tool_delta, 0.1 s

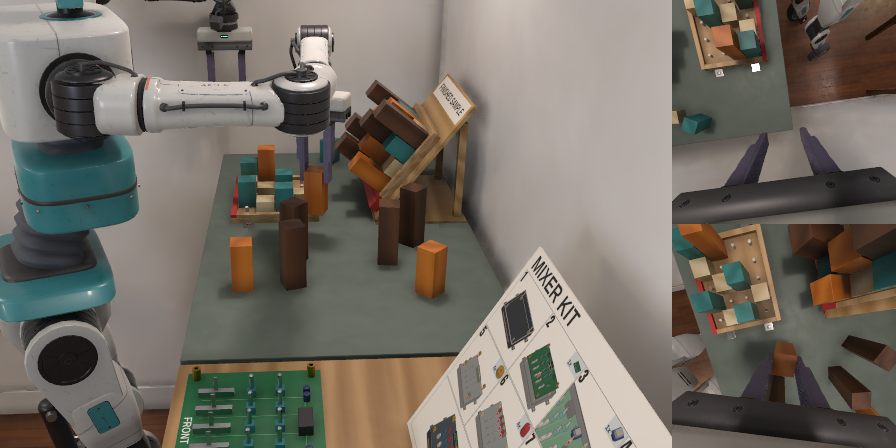R -36 541 1412, 1 100 0, 96 -1 -30, 37. L -265 508 1867, 0 100 1, -100 0 -7, 58. Camera 675, 0 42 91, 100 -1 0

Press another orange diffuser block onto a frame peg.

R526460481500500489490 L500500500500500500500
